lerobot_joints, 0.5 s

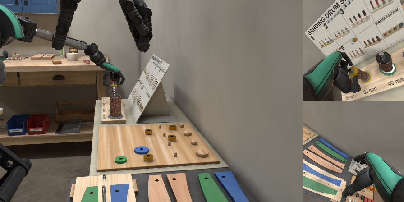R joints 108 88 -66 113 -91 91 -155, 417 -384 414, 0 0 -100, 100 0 0, 96, tips 15 -12 123, 21 106 124, 4 106 125, -13 107 122, -28 104 102. L joints 53 94 -70 68 123 -37 -32, 422 674 104, 2 -3 -100, -99 -14 -2, 23, tips 16 -21 107, 17 -72 108, 6 -44 64, -10 -41 57, -22 -41 51. Torso joints 287. Base. Camera 439 -808 445, 12 95 -27, 99 -12 1
{"right_j1.pos": 108.0, "right_j2.pos": 87.6, "right_j3.pos": -65.8, "right_j4.pos": 112.9, "right_j5.pos": -90.7, "right_j6.pos": 91.0, "right_j7.pos": -154.9, "right_grip.pos": 100, "right_thumb_x.pos": 15.0, "right_thumb_y.pos": -12.0, "right_thumb_z.pos": 123.1, "right_index_x.pos": 21.1, "right_index_y.pos": 105.6, "right_index_z.pos": 124.2, "right_middle_x.pos": 4.0, "right_middle_y.pos": 106.2, "right_middle_z.pos": 125.3, "right_ring_x.pos": -12.5, "right_ring_y.pos": 106.7, "right_ring_z.pos": 121.6, "right_little_x.pos": -28.1, "right_little_y.pos": 104.4, "right_little_z.pos": 102.2, "left_j1.pos": 52.6, "left_j2.pos": 93.5, "left_j3.pos": -69.7, "left_j4.pos": 68.1, "left_j5.pos": 122.7, "left_j6.pos": -37.0, "left_j7.pos": -31.7, "left_grip.pos": 24, "left_thumb_x.pos": 16.3, "left_thumb_y.pos": -20.6, "left_thumb_z.pos": 106.5, "left_index_x.pos": 16.6, "left_index_y.pos": -72.2, "left_index_z.pos": 107.8, "left_middle_x.pos": 6.2, "left_middle_y.pos": -44.3, "left_middle_z.pos": 63.9, "left_ring_x.pos": -9.7, "left_ring_y.pos": -41.4, "left_ring_z.pos": 56.5, "left_little_x.pos": -21.5, "left_little_y.pos": -40.7, "left_little_z.pos": 51.3, "t1.pos": 287.4, "forward.pos": 0.0, "left.pos": 0.0, "turn_left.pos": 0.0}

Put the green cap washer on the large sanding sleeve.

{"right_j1.pos": 108.0, "right_j2.pos": 87.5, "right_j3.pos": -65.8, "right_j4.pos": 112.9, "right_j5.pos": -90.7, "right_j6.pos": 91.0, "right_j7.pos": -154.9, "right_grip.pos": 100, "right_thumb_x.pos": 14.9, "right_thumb_y.pos": -11.9, "right_thumb_z.pos": 123.1, "right_index_x.pos": 21.1, "right_index_y.pos": 105.6, "right_index_z.pos": 124.2, "right_middle_x.pos": 3.9, "right_middle_y.pos": 106.2, "right_middle_z.pos": 125.3, "right_ring_x.pos": -12.6, "right_ring_y.pos": 106.7, "right_ring_z.pos": 121.6, "right_little_x.pos": -28.2, "right_little_y.pos": 104.3, "right_little_z.pos": 102.2, "left_j1.pos": 51.2, "left_j2.pos": 102.3, "left_j3.pos": -64.9, "left_j4.pos": 87.3, "left_j5.pos": 109.3, "left_j6.pos": -35.7, "left_j7.pos": -11.7, "left_grip.pos": 29, "left_thumb_x.pos": 15.5, "left_thumb_y.pos": -17.5, "left_thumb_z.pos": 106.6, "left_index_x.pos": 15.7, "left_index_y.pos": -76.4, "left_index_z.pos": 107.9, "left_middle_x.pos": 6.2, "left_middle_y.pos": -43.8, "left_middle_z.pos": 72.9, "left_ring_x.pos": -9.6, "left_ring_y.pos": -40.4, "left_ring_z.pos": 64.1, "left_little_x.pos": -21.7, "left_little_y.pos": -39.4, "left_little_z.pos": 57.4, "t1.pos": 287.5, "forward.pos": -0.1, "left.pos": -0.2, "turn_left.pos": 0.0}
